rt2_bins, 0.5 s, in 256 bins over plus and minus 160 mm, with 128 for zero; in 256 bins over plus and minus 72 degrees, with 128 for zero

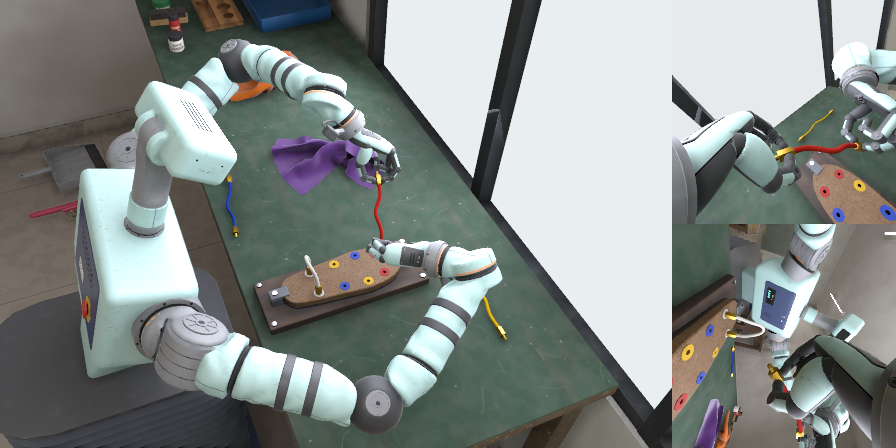R 524 -119 163, -5 90 -44, -94 11 32, 4, tips 15 25 91, 15 47 92, 6 36 56. L 564 -23 220, -11 -41 -91, -96 27 0, 3, tips 16 -27 91, 15 -48 92, 6 -38 52. Base. Camera 149 -820 1084, 25 62 -74, 93 -38 0

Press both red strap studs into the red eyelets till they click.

0 128 128 128 128 128 128 216 128 124 128 127 135 128 128 128 131 128 128 128 128 128 128 255 127 129 128 128 128 127 128 128 128 128 128 128
